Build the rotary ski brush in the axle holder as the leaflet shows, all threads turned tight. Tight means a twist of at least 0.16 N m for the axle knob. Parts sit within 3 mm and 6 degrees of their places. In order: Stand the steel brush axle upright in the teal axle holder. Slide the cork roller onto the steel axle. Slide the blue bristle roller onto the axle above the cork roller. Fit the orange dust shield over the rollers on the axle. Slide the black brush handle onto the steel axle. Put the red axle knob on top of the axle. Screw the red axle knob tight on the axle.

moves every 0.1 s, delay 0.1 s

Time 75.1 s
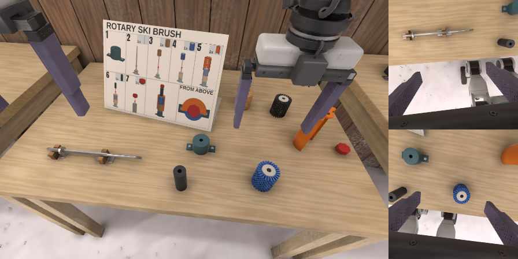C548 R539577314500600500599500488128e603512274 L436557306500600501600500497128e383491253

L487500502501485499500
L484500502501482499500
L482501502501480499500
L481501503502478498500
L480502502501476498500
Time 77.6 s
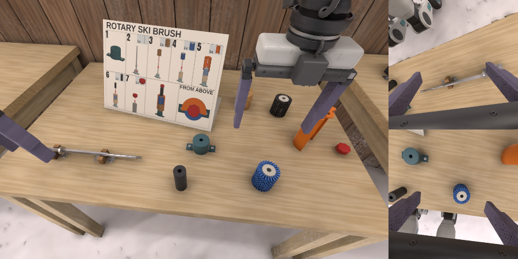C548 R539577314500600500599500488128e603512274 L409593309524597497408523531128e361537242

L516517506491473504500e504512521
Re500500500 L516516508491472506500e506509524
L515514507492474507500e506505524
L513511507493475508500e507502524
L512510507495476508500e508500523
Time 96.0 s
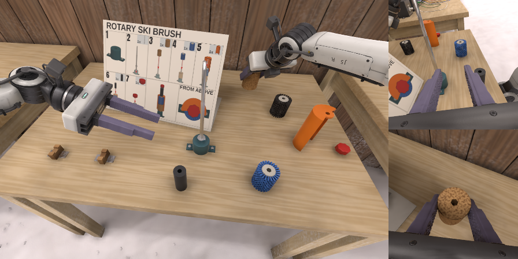C548 R551599398490575565599500515054e589539288 L476588324592537489488500401045e372551270

R482460461e520469485
R481459463e514470486
R480458465499499500500e509473488
R478457467e505474489
R476456468499499500500e500474491
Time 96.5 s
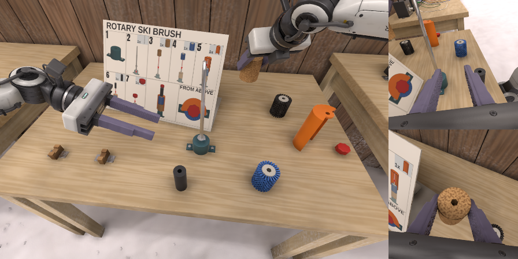C548 R541577377489575565599499517054e600522280 L476588324592537489488500401045e372551270

R474457470e496475493
R471457471500499500500e493476494
R469458472e489476495
R469459471500499500500e485475496
R467462470e484475495
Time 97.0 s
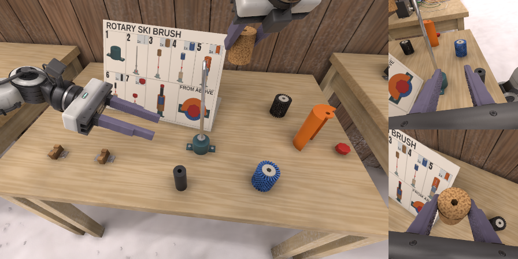C548 R525553361488575565598500518054e597508276 L476588324592537489488500401045e372551270

R467465468
R468469466499499500500
R469475466499498500500
R475486472
R482497480
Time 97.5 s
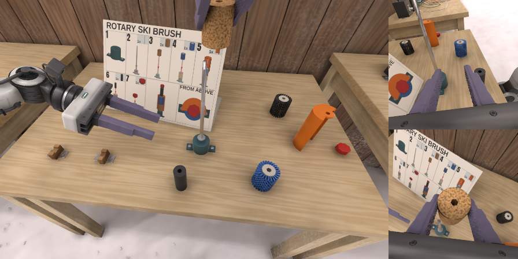C548 R508536343487575564598500520054e587496274 L476588324592537489488500401045e372551270

R490506490
R496510496
R500508499
hold
hold
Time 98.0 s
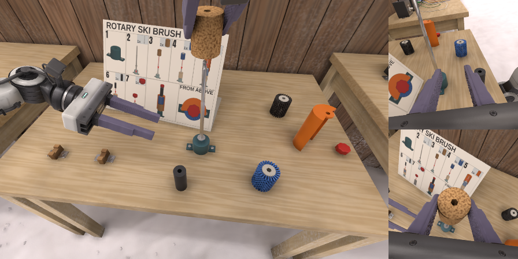C548 R504539339487575564598500520054e585494274 L476588324592537489488500401045e372551270

hold
R499505501
R499511501
R500511501
R500508500
R500507500
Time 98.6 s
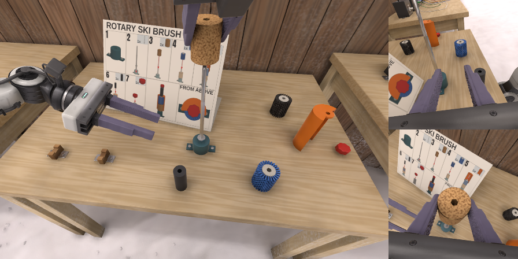C548 R504542339487575564598500520054e585496275 L476588324592537489488500401045e372551270

R500506500
R500504500
hold
hold
hold
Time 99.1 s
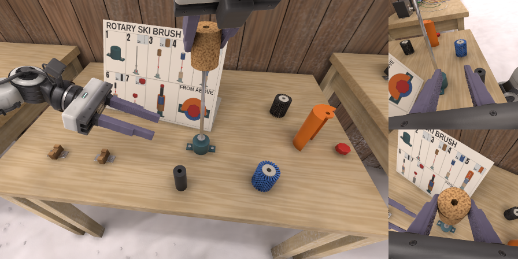C548 R504545339487575564598500520054e585496275 L476588324592537489488500401045e372551270

R500506500
R500514500
R500525500e502506504
R501534500e502509506
R500539500e501513508
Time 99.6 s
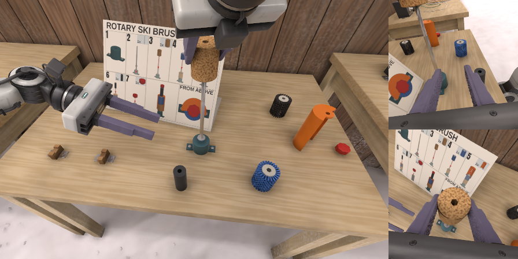C548 R504553339487575564598500520054e585498276 L476588324592537489488500401045e372551270

R500538500e500514509
R500532499e500512508
R500526499e499510506
R500528500
R500533500
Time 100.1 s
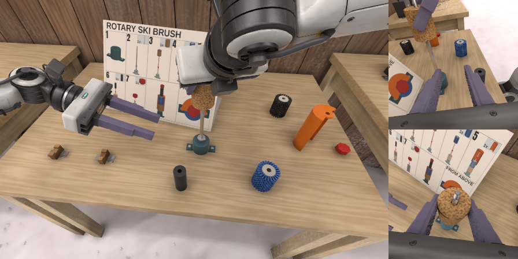C548 R504571339487575564598500520054e585505281 L476588324592537489488500401045e372551270

R500537500
R500540500
R500541500
R500539500
R500533499
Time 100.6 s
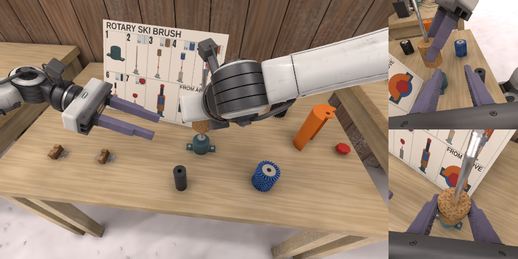C548 R504593339487575564598500520054e583515286 L476588324592537489488500401045e372551270

R500525500
R500517500
R500510500
R501505500
hold
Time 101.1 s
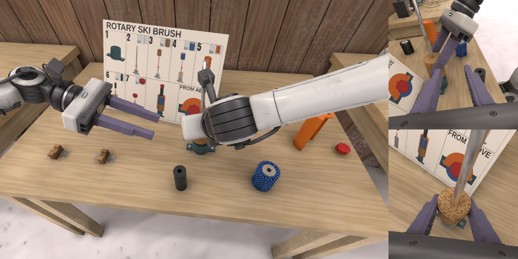C548 R504604339487575564598500520054e582523289 L476588324592537489488500401045e372551270

hold
R500501500499500500532
hold
hold
hold
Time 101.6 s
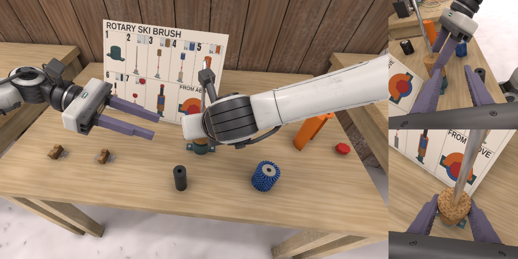C548 R504604339486576564598500521054e582523289 L476588324592537489488500401045e372551270

hold
hold
hold
hold
hold
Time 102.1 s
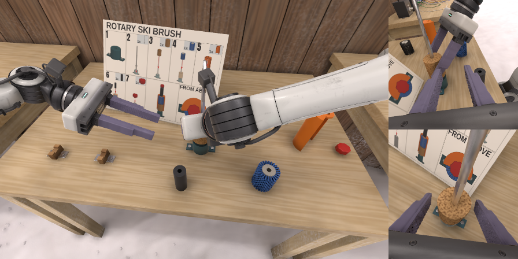C548 R504604339486576564598500521086e582523289 L476588324592537489488500401045e372551270

R502495495
R503489489500501500500
R505488479500504500500
R508491468499509499500e493488499
R513500458497517499500e482491503
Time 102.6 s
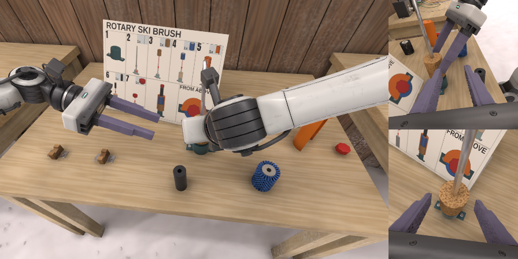C548 R506600332489576564599500516086e583521288 L476588324592537489488500401045e372551270

R517508454496524500500e474500507
R522508461496527500500e479507508
R527505471496527500500e486507505
R533501480497527500500
R537497487498527500500
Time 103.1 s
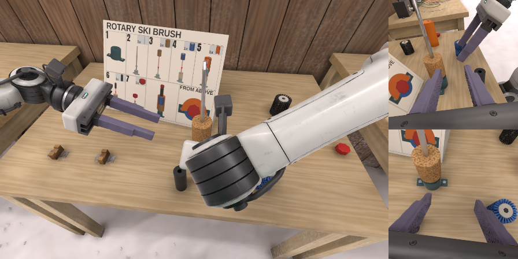C548 R517602312517580557596500471086e574521291 L476588324592537489488500401045e372551270

R537498485498529501500
R535500480498529501500e504491497
R532501481498526501500e505488495
R527502487498521501500e508491495
R520507495499513500500e504491496
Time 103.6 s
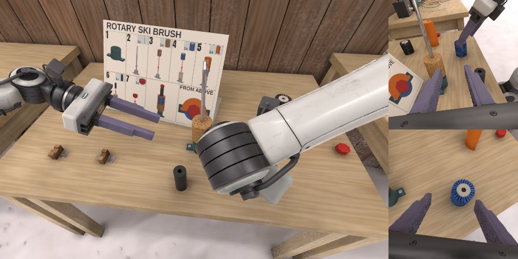C548 R536602302541583539569501427086e577518289 L476588324592537489488500401045e372551270

R512510501500506500500e501495498
R505507502
hold
hold
hold
R502504502
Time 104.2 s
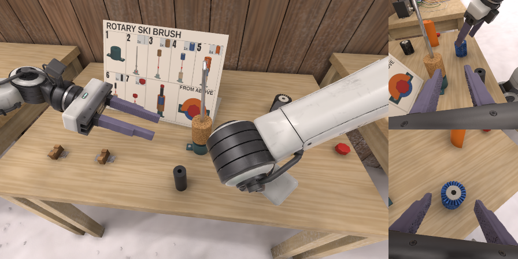C548 R541605302544583535562500422086e579517288 L476588324592537489488500401045e372551270

R505510504
R509517508
R512523510
R512522509
R509517507
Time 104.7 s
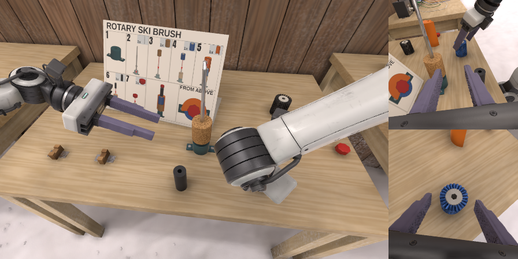C548 R545612305544583535562500422086e581521289 L476588324592537489488500401045e372551270

R506512505
R504508503
R502504502
hold
R500500500
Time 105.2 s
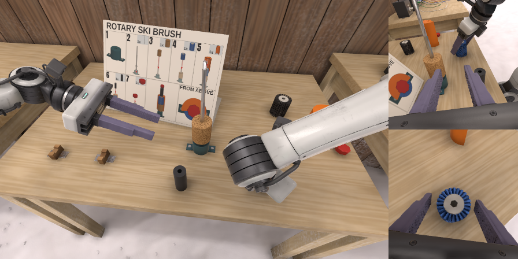C548 R548618308544583535562500422086e583524289 L476588324592537489488500401045e372551270

R500500500500500500460
R500500500500500500460
R500500500500500500460
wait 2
R500500500500500500460
R500500500500500500490
R500500500500500500490
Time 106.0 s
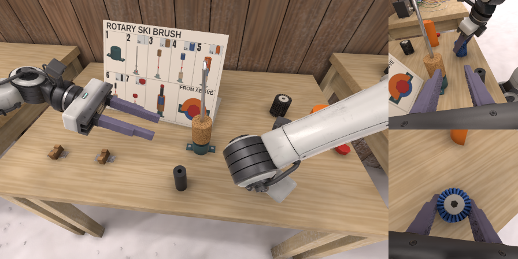C548 R548618308544583535562500422054e583524289 L476588324592537489488500401045e372551270

R500500500500500500490
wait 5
R500492500
R499482501500499500500
R494469504500496500500
R488457508499492500500
R481450512499487500500
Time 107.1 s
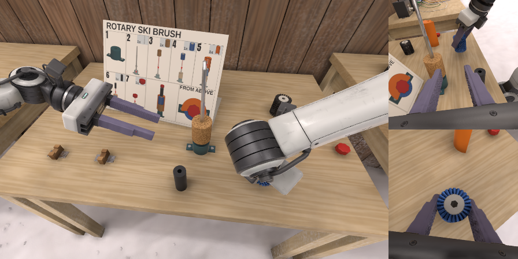C548 R546608309542583537566500425054e585519287 L476588324592537489488500401045e372551270

R476448516500483500500
R475448517501482500500
R475447517500483500500e500474486
R475447517500483500500e500476486
R475446516500483500500
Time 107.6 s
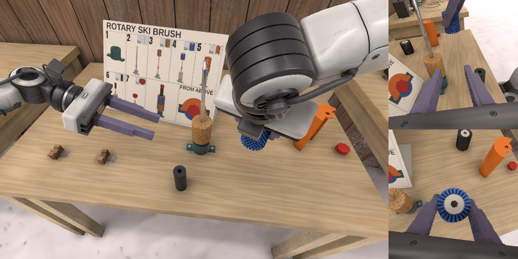C548 R533579318528583547586500449054e586504280 L476588324592537489488500401045e372551270

R477446514500483500500
R477446513500483500500
R475446514500483500500
R473449517501483500500
R470456522501483500500
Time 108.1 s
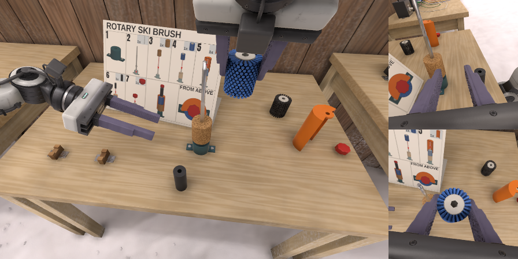C548 R519548326511584553598500479054e586495274 L476588324592537489488500401045e372551270

R468465527501484500500
R471480526502487500500 L500500500
R478495520502490500500
R488505511
R495511504
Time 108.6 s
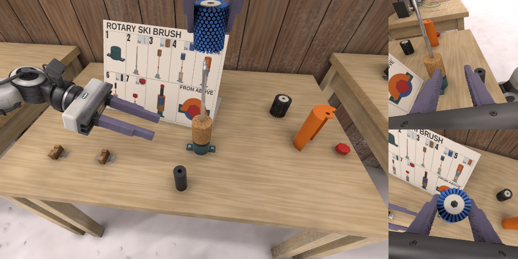C548 R505536338498583556600500503054e577495277 L476588324592537489488500401045e372551270

R499509501
R500503501500499500500e502499498
R501500500
hold
hold
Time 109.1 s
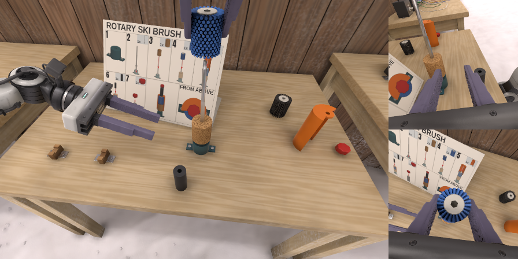C548 R505539339498583556600500505054e577495278 L476588324592537489488500401045e372551270

hold
R500505500
R500511500
R500511500
R500508500
R500507500
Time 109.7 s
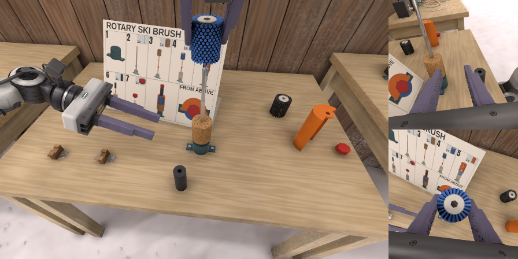C548 R505543339498583556600500504054e577496278 L476588324592537489488500401045e372551270

R500507500
hold
R500501500
hold
hold
R500506500
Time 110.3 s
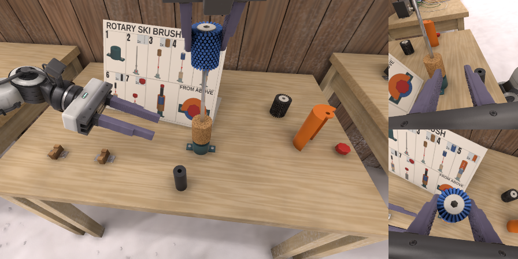C548 R505545339498583556600500504054e578497279 L476588324592537489488500401045e372551270

R500514499
R500525500
R500534500
R500539500
R500538499
